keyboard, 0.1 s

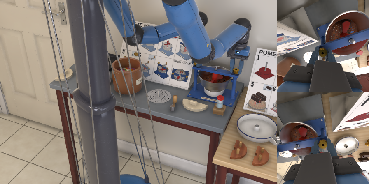R 436 918 1521, 0 100 0, 90 0 -44, 29. L 261 918 1606, 0 100 0, 54 0 -84, 29. Base. Camera 1087, -2 56 83, 100 3 0

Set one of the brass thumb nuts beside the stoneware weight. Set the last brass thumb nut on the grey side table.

R> q12 x29 L> q12 x29
